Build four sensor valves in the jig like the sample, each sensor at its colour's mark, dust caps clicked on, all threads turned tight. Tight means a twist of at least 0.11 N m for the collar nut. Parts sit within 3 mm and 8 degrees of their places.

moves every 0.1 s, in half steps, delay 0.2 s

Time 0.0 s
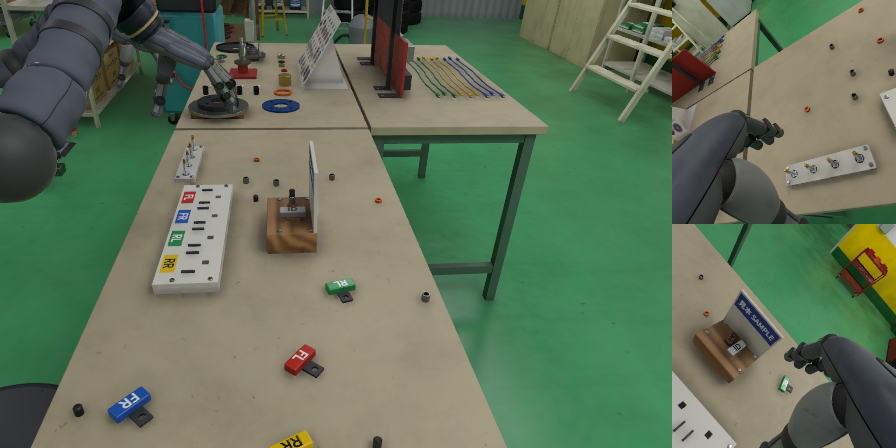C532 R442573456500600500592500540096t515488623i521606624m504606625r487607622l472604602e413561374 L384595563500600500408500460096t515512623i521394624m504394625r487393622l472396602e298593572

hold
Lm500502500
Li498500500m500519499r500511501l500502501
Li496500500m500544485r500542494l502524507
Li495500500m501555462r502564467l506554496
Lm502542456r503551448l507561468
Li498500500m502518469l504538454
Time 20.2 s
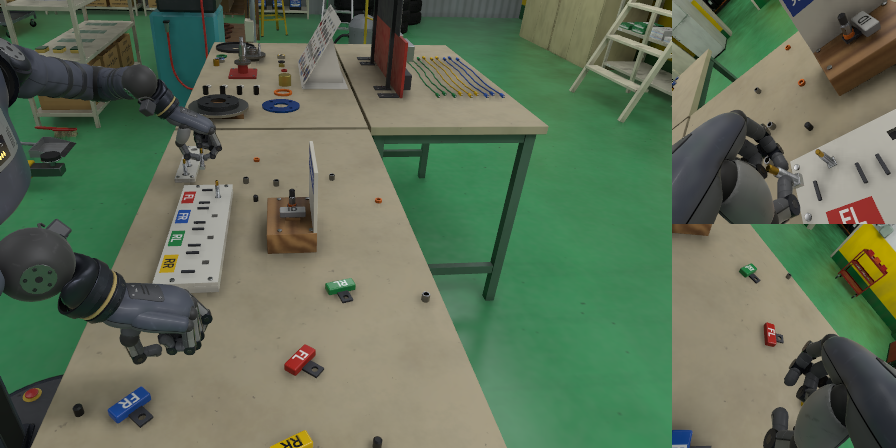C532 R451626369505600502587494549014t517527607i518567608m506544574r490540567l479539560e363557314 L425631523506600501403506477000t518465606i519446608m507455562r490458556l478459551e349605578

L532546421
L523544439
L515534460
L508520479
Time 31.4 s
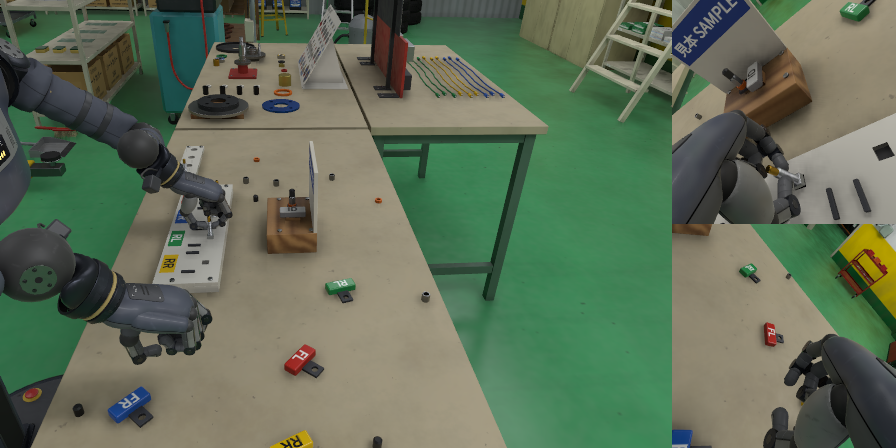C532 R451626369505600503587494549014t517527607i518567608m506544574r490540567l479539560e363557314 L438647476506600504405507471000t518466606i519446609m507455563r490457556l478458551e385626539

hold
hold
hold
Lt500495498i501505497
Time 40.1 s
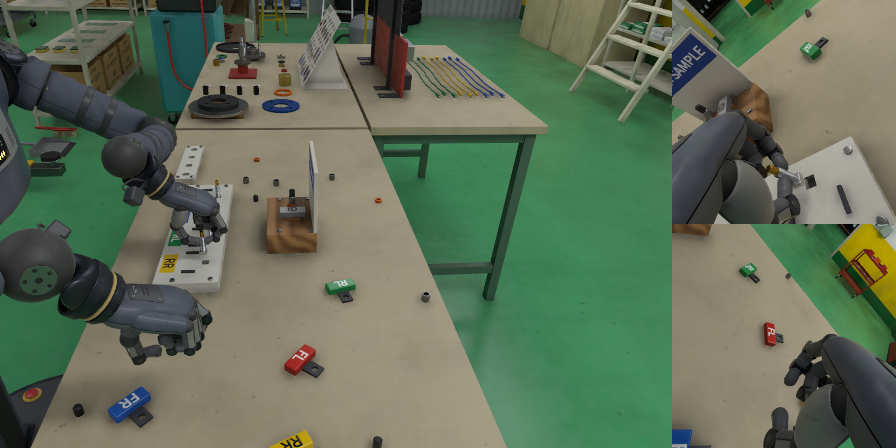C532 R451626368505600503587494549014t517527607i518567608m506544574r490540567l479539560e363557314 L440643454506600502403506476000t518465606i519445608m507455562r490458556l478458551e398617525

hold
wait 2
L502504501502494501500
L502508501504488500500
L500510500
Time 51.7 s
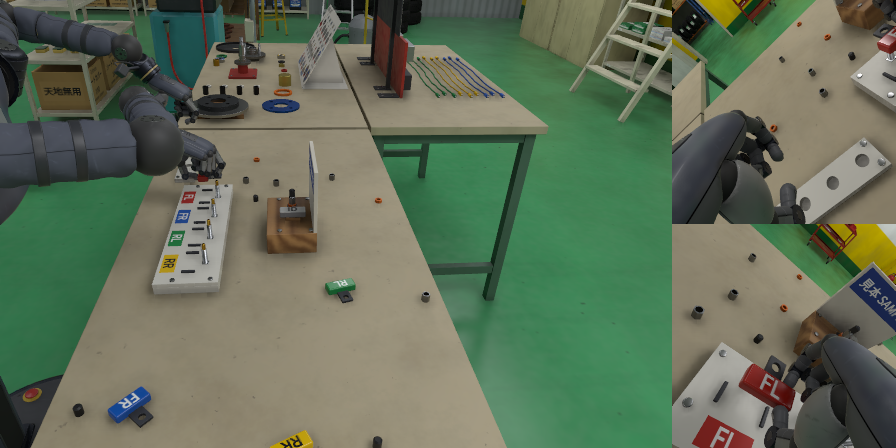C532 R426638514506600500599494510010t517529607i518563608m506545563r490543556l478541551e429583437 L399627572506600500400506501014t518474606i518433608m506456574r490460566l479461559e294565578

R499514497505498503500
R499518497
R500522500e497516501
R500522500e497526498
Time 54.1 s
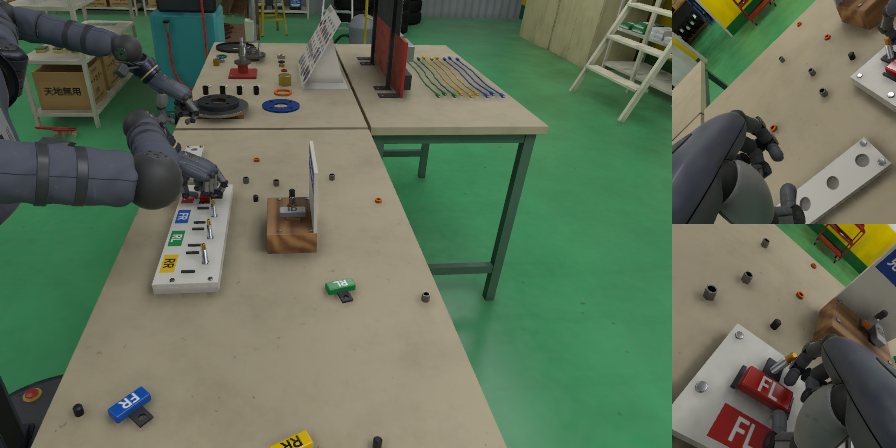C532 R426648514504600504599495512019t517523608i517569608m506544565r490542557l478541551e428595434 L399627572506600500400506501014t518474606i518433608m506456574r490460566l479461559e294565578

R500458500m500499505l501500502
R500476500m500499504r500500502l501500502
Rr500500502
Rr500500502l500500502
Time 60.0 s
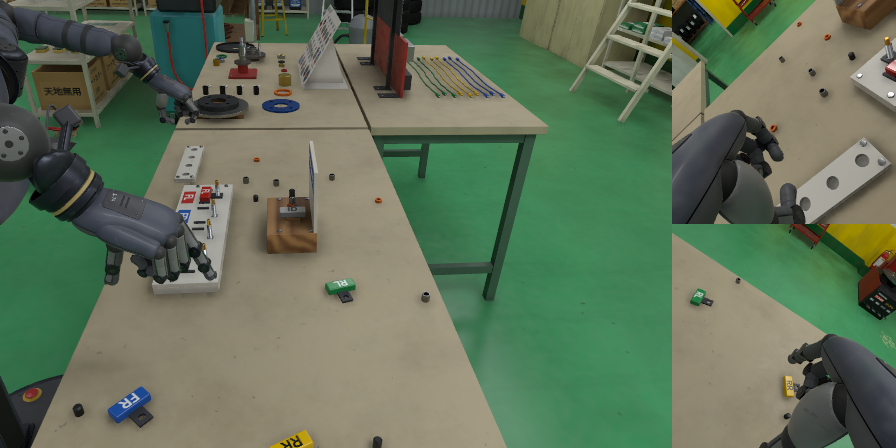C532 R449598375499599515599499510071t516488623i515606624m506543575r490540566l478539559e368576313 L399627572506600500400506501014t518474606i518433608m506456574r490460566l479461559e294565578

R473504556546512528500
R469498558550514533500
R469492558554518538500
R471486559557522544500
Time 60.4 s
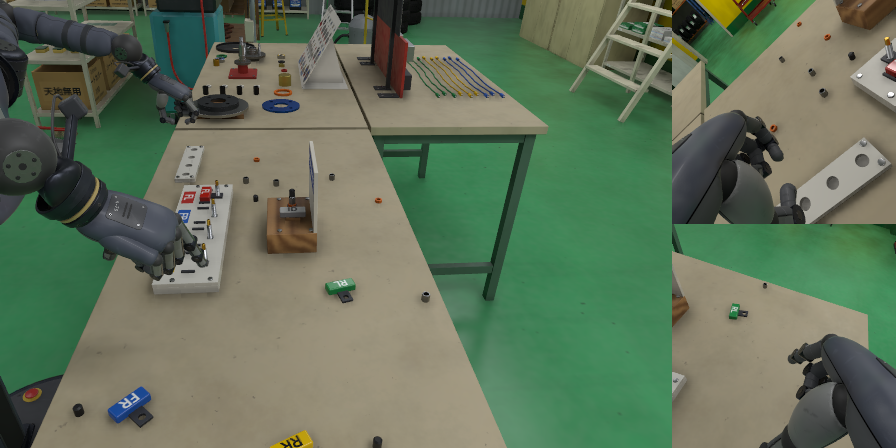C532 R443600387485589544599514506071t516488623i515606624m506543575r490540566l478539559e367576313 L399627572506600500400506501014t518474606i518433608m506456574r490460566l479461559e294565578

R474476557561524549500
R479468553563528555500
R485460547563530562500
R492456540566532568500
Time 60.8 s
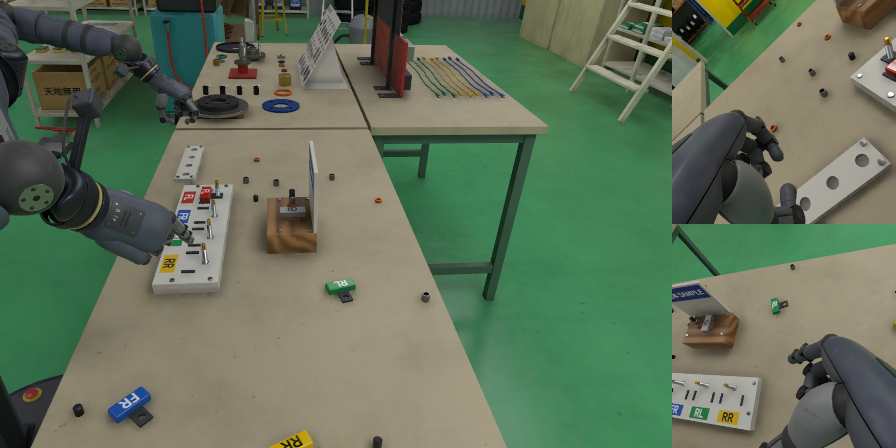C532 R436596401472555578590543503071t516488623i515606624m506543575r490540566l478539559e366576313 L399627572506600500400506501014t518474606i518433608m506456574r490460566l479461559e294565578

R503452530567536574500
R512452519566536580500
R520454510567536586500
R526460500567534590500
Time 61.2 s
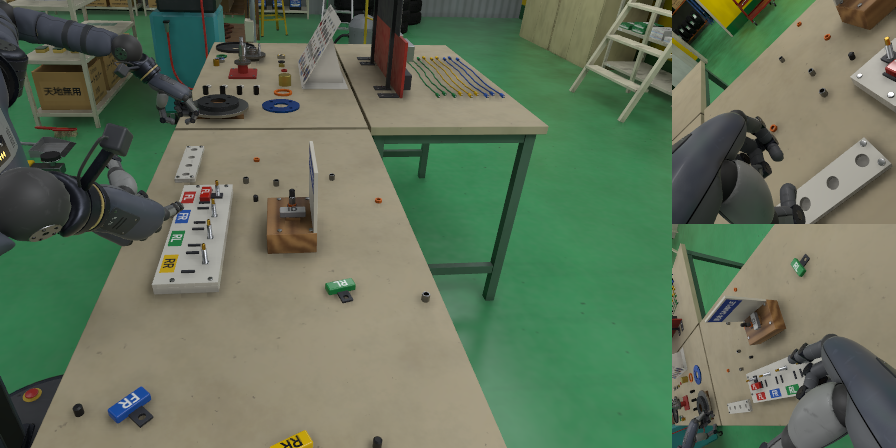C532 R435584411481498598561578513071t516488623i515606624m506543575r490540566l478539559e364576313 L399627572506600500400506501014t518474606i518433608m506456574r490460566l479461559e294565578

R529468492566532595500
R530478486567530597500
R530488481569528601500
R531496477569524601500
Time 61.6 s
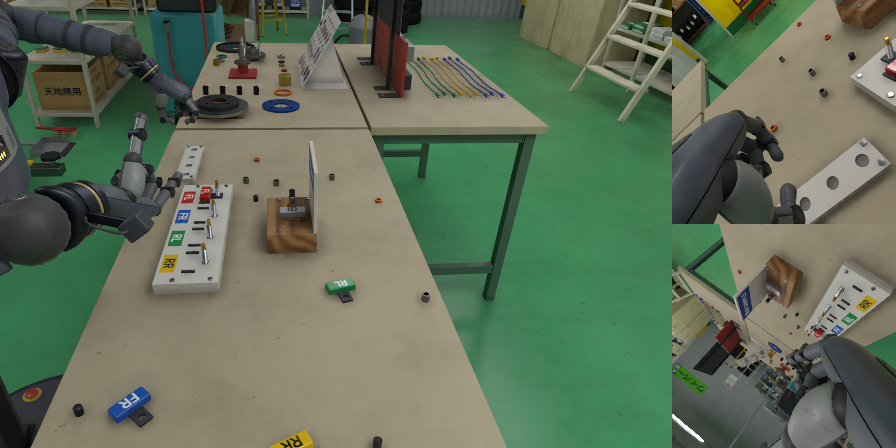C532 R442573411524452585511588547071t516488623i515606624m506543575r490540566l478539559e361576313 L399627572506600500400506501014t518474606i518433608m506456574r490460566l479461559e294565578

R533506473569522601500
R535516470568524600500
R539522463564526598500
R542530455562530594500
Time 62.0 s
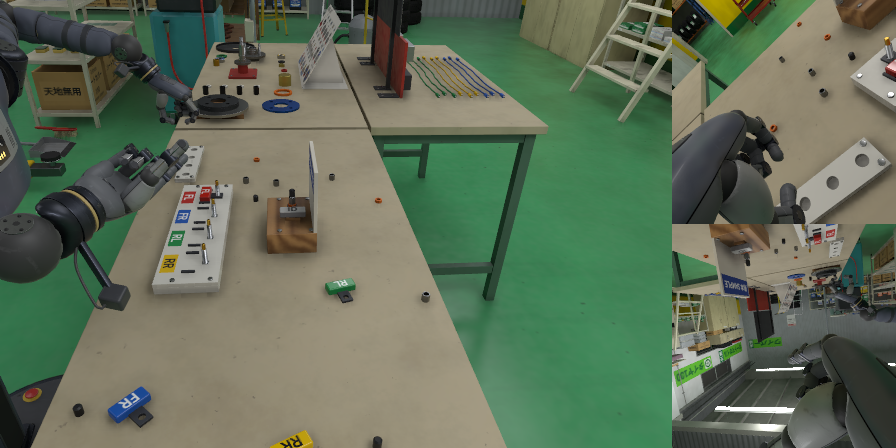C532 R451573405575456549471544585071t516488623i515606624m506543575r490540566l478539559e358576313 L399627572506600500400506501014t518474606i518433608m506456574r490460566l479461559e294565578

R547536447557536591500
R546542439549540589500
R542542435541542582500
R534538434534542575500
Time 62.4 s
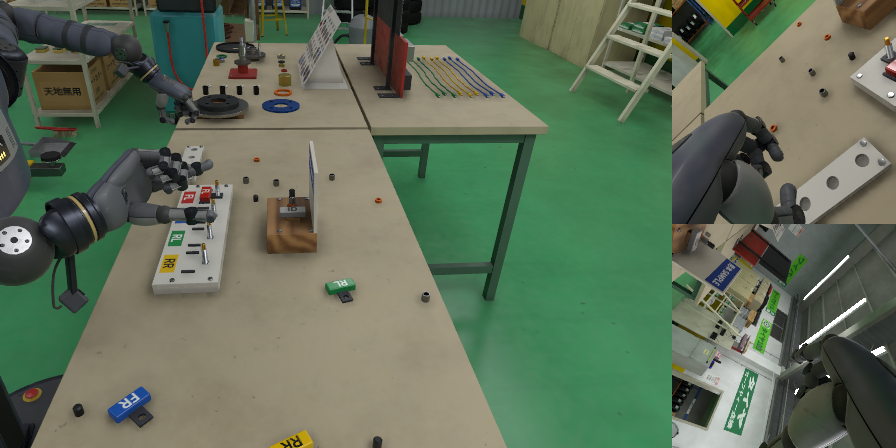C532 R461581394598504518483481597071t516488623i515606624m506543575r490540566l478539559e356577313 L399627572506600500400506501014t518474606i518433608m506456574r490460566l479461559e294565578

R523530436528542569500
R510526445523538561500
R499520452522534556500
R491516462520530552500
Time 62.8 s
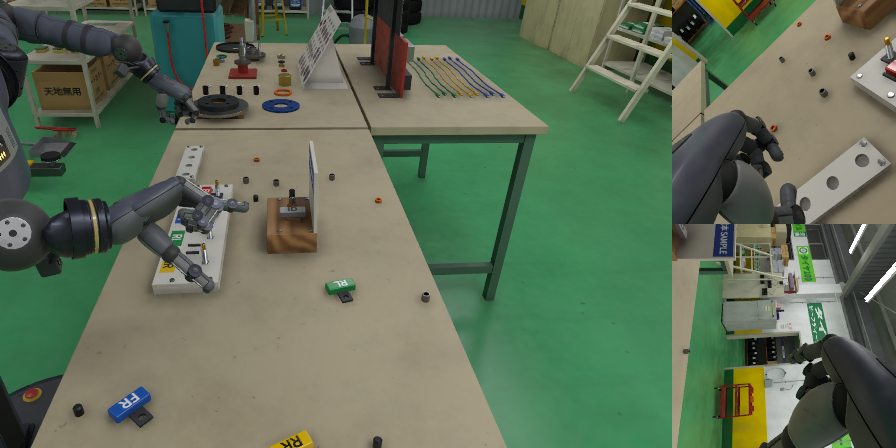C532 R468591379583556498530459586071t516488623i515606624m506543575r490540566l478539559e357574313 L399627572506600500400506501014t518474606i518433608m506456574r490460566l479461559e294565578

R484512469516528550500e511484502
R479510478516524547500
R474506484516520543500
R471502489515518537500
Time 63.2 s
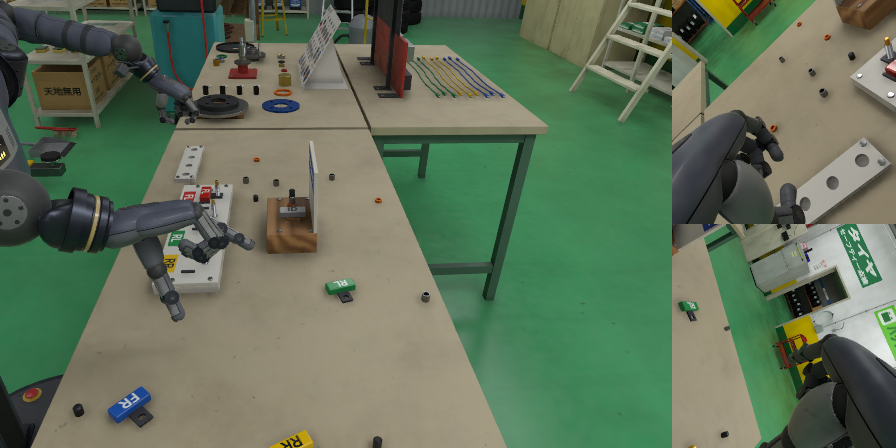C532 R465596371554584493563466569071t516488623i515606624m506543575r490540566l478539559e359572313 L399626572506600500400506501014t518474606i518433608m506456574r490460566l479461559e294565578

R472500492511516535500e509490501
R472498497509512531500e509488501
R475496499509510527500e506488501
R478496501508508521500
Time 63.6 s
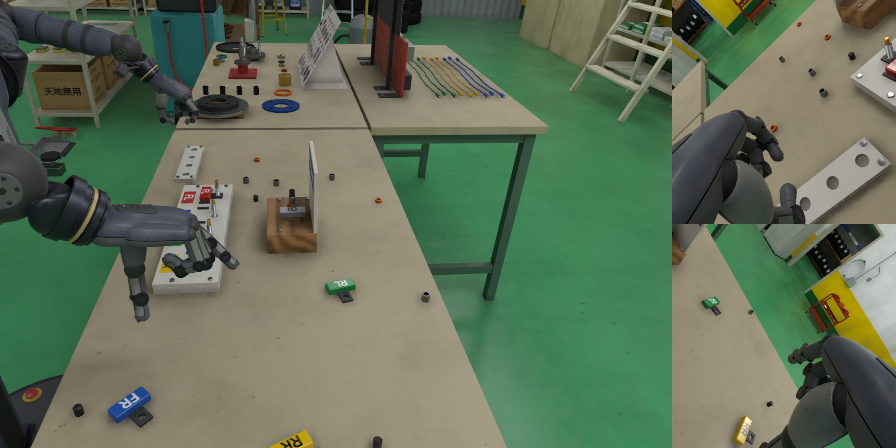C532 R458598368526596497580480556071t516488623i515606624m506543575r490540566l478539559e361570313 L399626572506600500400506501014t518474606i518433608m506456574r490460566l479461559e294565578

R481496500506506518500
R486496501503504514500
R490498501503502511500
R495498501
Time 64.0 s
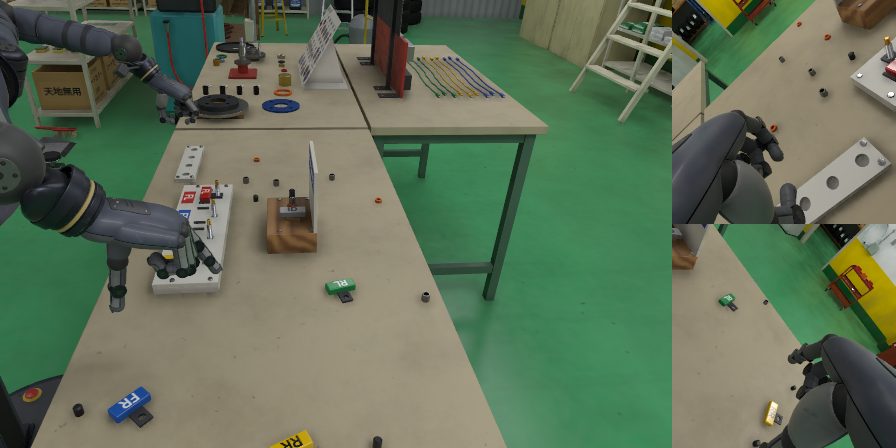C532 R452597368510600502586491550071t516488623i515606624m506543575r490540566l478539559e362568313 L399627572506600500400506501014t518474606i518433608m506456574r490460566l479461559e294565578

hold
hold
R508500510t500505501i500499500
R519500523500502500500t500514501i500491501
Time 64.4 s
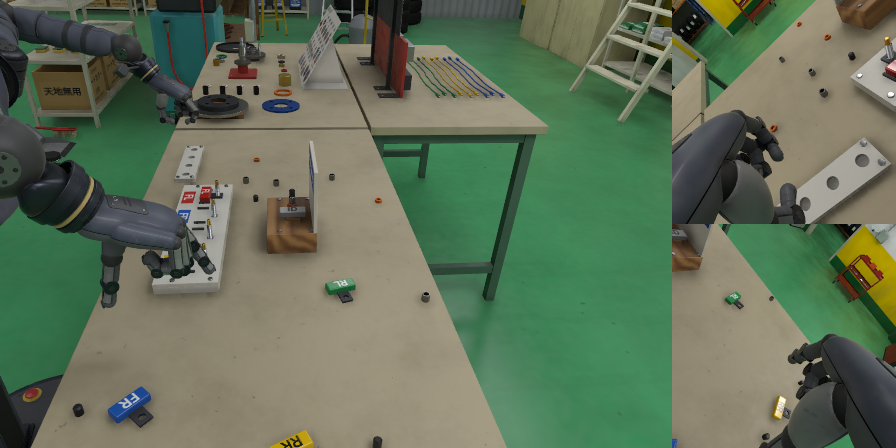C532 R451597369505600503587494549071t516488623i515606624m506543575r490540566l478539559e363569313 L399627572506600500400506501014t518474606i518433608m506456574r490460566l479461559e294565578

R533500541t499515501i499484502
R546500559500502500500t499506501i499492502
R557500572500502500500t500505501i500491501m500500499r500500499
R564500579500504500500t500503500i500498500m500501500r499500500
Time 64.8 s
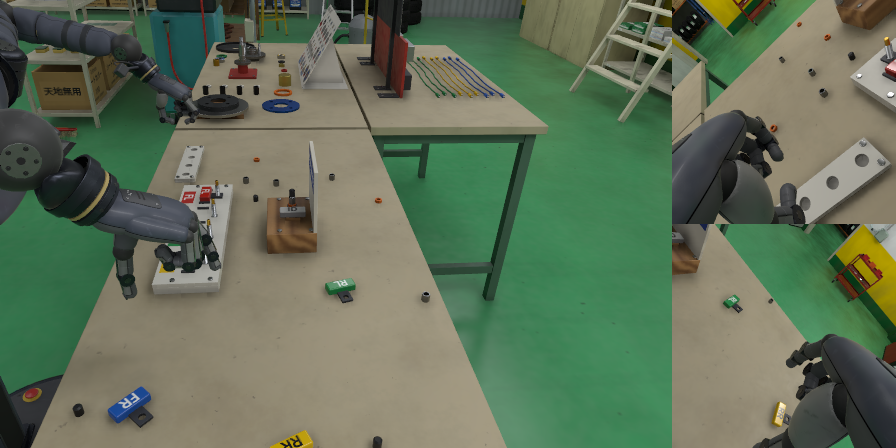C532 R456597375505600503587494548052t515502625i515594625m506543575r490540566l478539559e374570314 L399626572506600500400506501014t518474606i518433608m506456574r490460566l479461559e294565578

R566500583t500501499i500499499r499500500
R566500583t500500499i500499499r500500501
R566500583499504497500t500501500i500498500r501500500e601512557
R565502582499506497500t500510500i501490500m500500498r500500498l501500499
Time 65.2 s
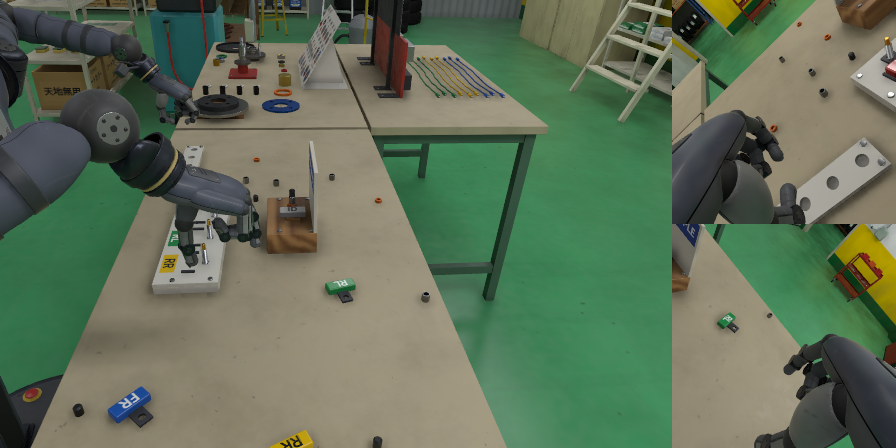C532 R468597389504600503588495547048t515504625i515590626m506544574r490540566l478539559e393575320 L399626572506600500400506501014t518474606i518433608m506456574r490460566l479461559e294565578

R565510582t500503500i500497500m500499500r500500499l501500500
R563520581500504500500t500508500i500492500m500499498r500500498l500500499
R561534577500506500500t500496500i500505500m500500501r500500501l500500501
R557548572
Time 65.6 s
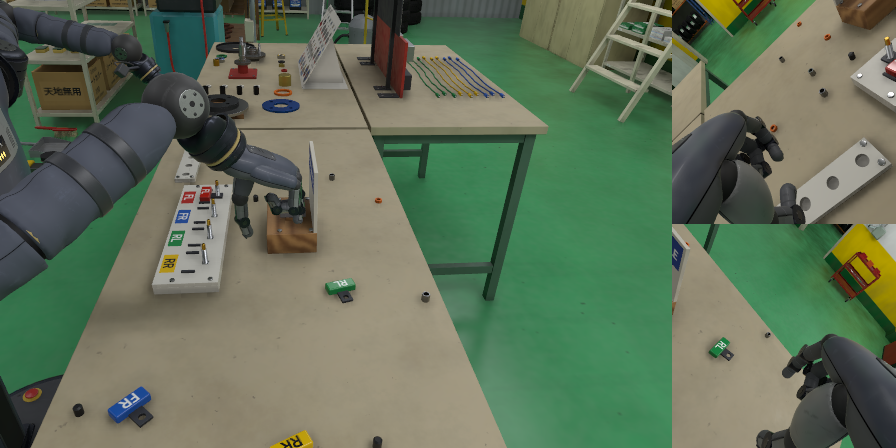C532 R482598407505600502589494545039t515510625i515583626m506544573r490540565l479539559e413577333 L399626572506600500400506501014t518474606i518433608m506456574r490460566l479461559e294565578

R554562566501504498500
R548570560501504498500
R543582552499504497500
R537588546499504497500
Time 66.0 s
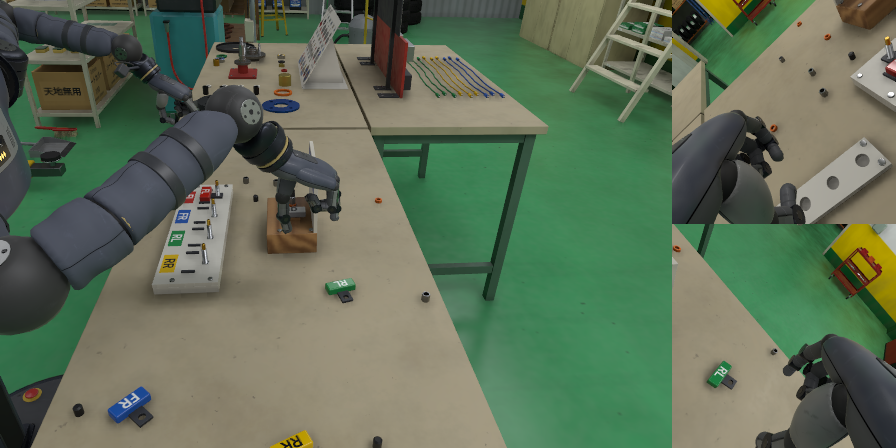C532 R494607423504600502591495541044t515506625i515588626m506544574r490540566l479539560e426582348 L399627572506600500400506501014t518474606i518433608m506456574r490460566l479461559e294565578

R532594540501504498500
R529594534e512534538
R524590526501502498500e507530530
R518578520
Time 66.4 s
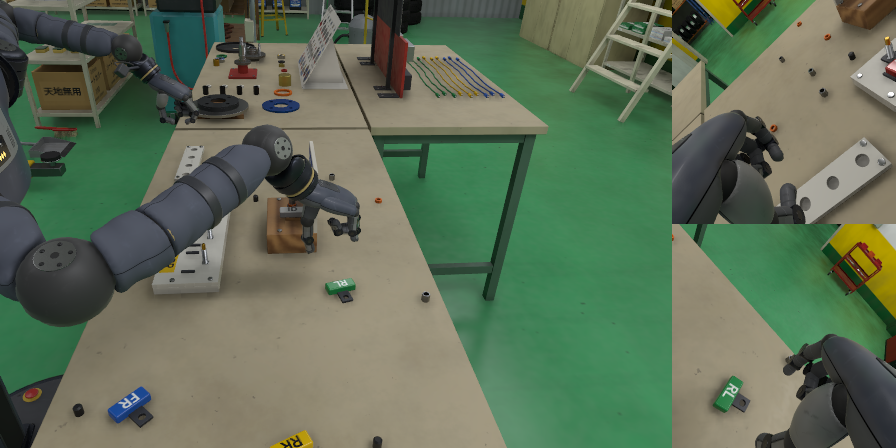C532 R503625434505600502592495539045t515506625i515588626m506544574r490540566l479539560e431590358 L399627572506600500400506501014t518474606i518433608m506456574r490460566l479461559e294565578

R511560513
R507538507500502500500
R503520502
hold
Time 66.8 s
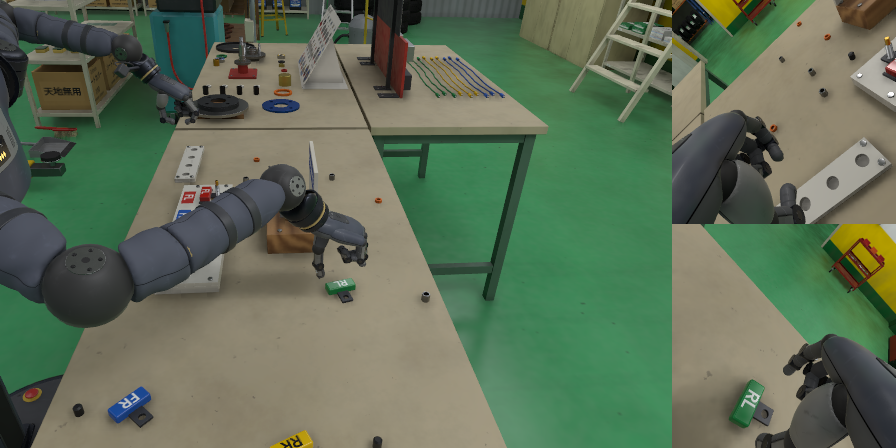C532 R507643439505600502592495538045t515506625i515588626m506544574r490540566l479539560e432596365 L399627572506600500400506501014t518474606i518433608m506456574r490460566l479461559e294565578

hold
hold
R499514506501502498500
R496528514
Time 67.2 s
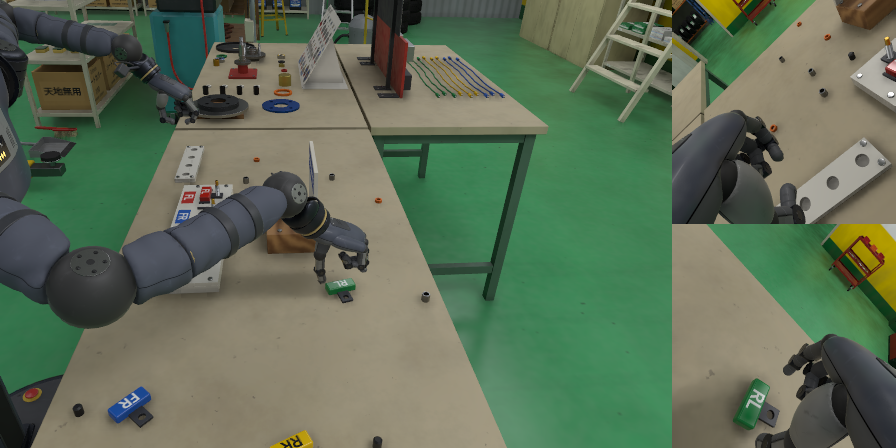C532 R507644439505600502593495537045t515506625i515588626m506544574r490540566l479539560e432597365 L399627572506600500400506501014t518474606i518433608m506456574r490460566l479461559e294565578

R496534514500502500500
R499528509
R498524503
R500520500
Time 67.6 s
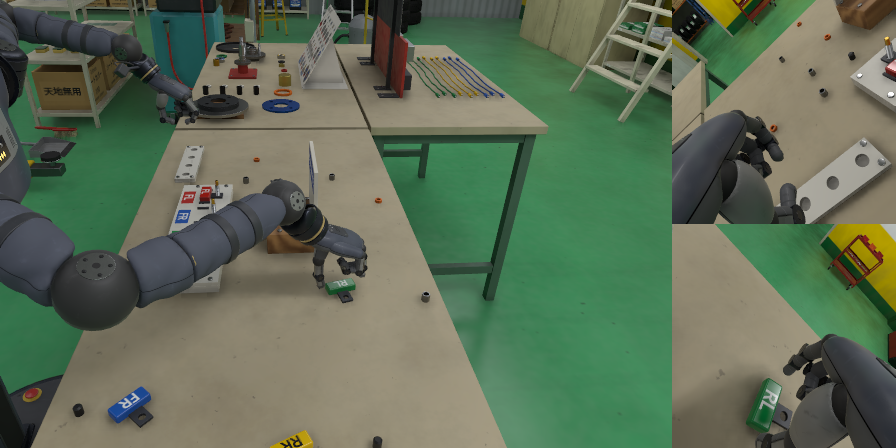C532 R507649441505600502593494536045t515506625i515588626m506544574r490540566l479539560e432599367 L399627572506600500400506501014t518474606i518433608m506456574r490460566l479461559e294565578

R501512498
R500504500
hold
hold
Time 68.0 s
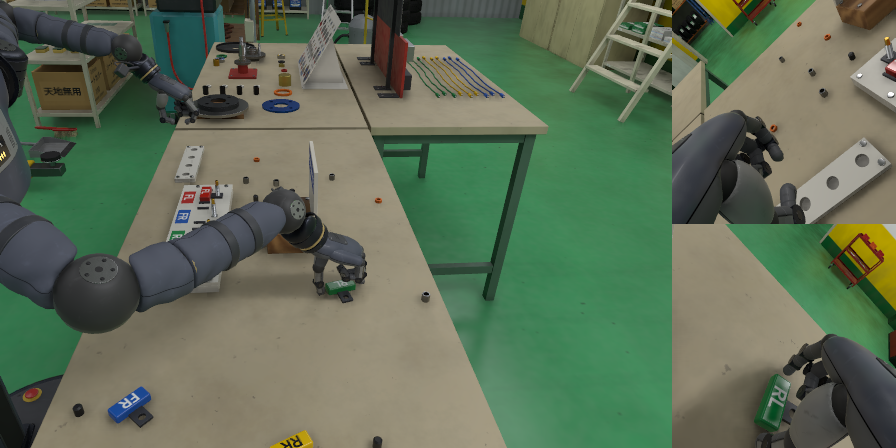C532 R507653441505600502593494536045t515506625i515588626m506544574r490540566l479539560e432601368 L399627572506600500400506501014t518474606i518433608m506456574r490460566l479461559e294565578

Rt500503500i500496500
Rt500504500
Rt500504500i500496500
Rt500504500i500495500
hold
Rt500503500i500495500
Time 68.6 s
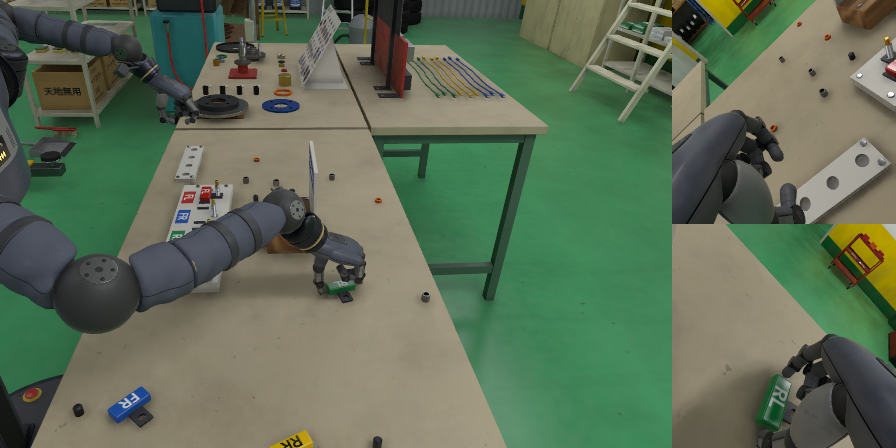C532 R507653442505600502593494536040t515509625i515584626m506544574r490540566l479539560e432601368 L399627572506600500400506501014t518474606i518433608m506456574r490460566l479461559e294565578

Rt500503500i500495500
Rt500499500i500499500
Rt500504500i500495500m500500499r500500499l500500499
Rt501511499i501490499m500500497r500500497l500500497
Rt501515498i501486498l501500497
R500492500m500500497r500500497
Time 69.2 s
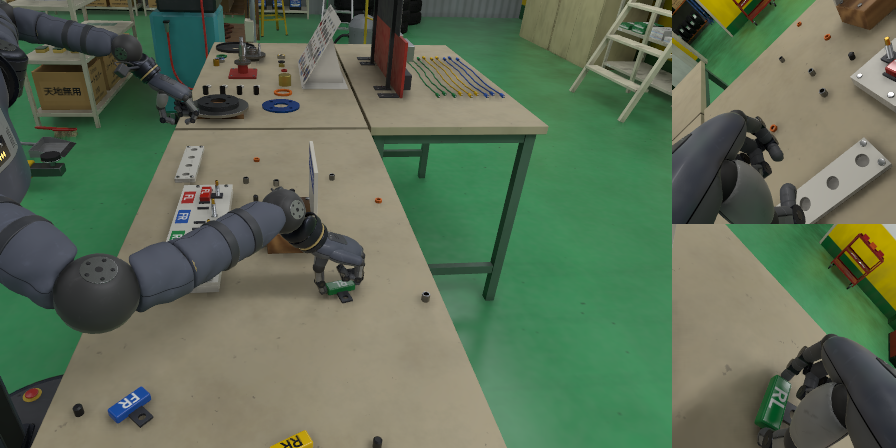C532 R507653442505600502593494536035t515511625i515579626m506544574r490540566l479539559e432601368 L399627572506600500400506501014t518474606i518433608m506456574r490460566l479461559e294565578

R500484500t501516498i501485498m500500497r500500497l501501497
R498470499500496500500m500500497
R495460501500490500500m500500497r500500497
R481442507500484500500m500500497r500501497l500500498
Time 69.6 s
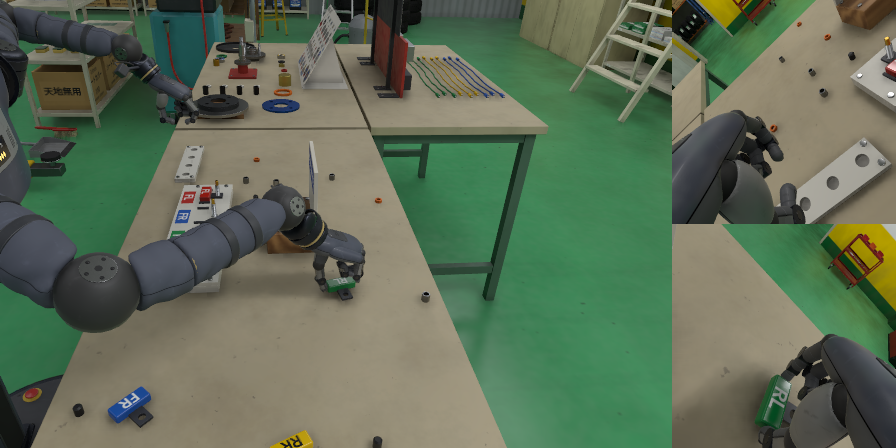C532 R507651442505600502593494536034t515513624i515578625m506544570r490540562l479540555e432601368 L399627572506600500400506501014t518474606i518433608m506456574r490460566l479461559e294565578

R464432513500476500500e500468477
R443434524498468499500m500500497r500501497l500501498e498466473
R425446531500460500500
R412460537500454500500m500500497r500501498
